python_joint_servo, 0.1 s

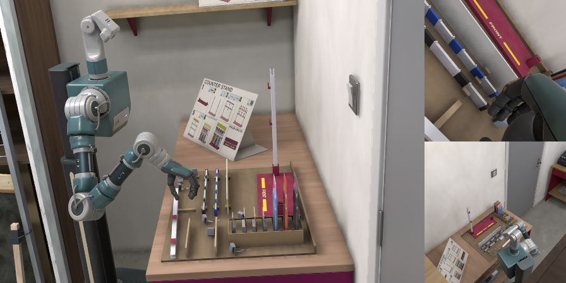R joints 6 27 11 131 40 -98 -16, 442 -243 94, 7 -13 -99, 88 48 0, 30, tips 15 25 124, 21 69 125, 4 70 125, -13 70 121, -27 72 110. Torso joints 665. Base. Camera 1059 -1730 903, -30 88 -36, 95 29 -8
arm.servo_j([0.112, 0.478, 0.190, 2.278, 0.703, -1.716, -0.283])
arm.gripper.move(0.030)
arm.move_thumb(0.015, 0.025, 0.124)
arm.move_index(0.021, 0.069, 0.125)
arm.move_middle(0.004, 0.070, 0.125)
arm.move_ring(-0.013, 0.070, 0.121)
arm.move_little(-0.027, 0.072, 0.110)
torso.move(0.665)
base.move(0.000, 0.000, 0.000)

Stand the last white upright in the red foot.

arm.servo_j([0.040, 0.463, 0.327, 2.254, 0.772, -1.717, -0.248])
arm.gripper.move(0.029)
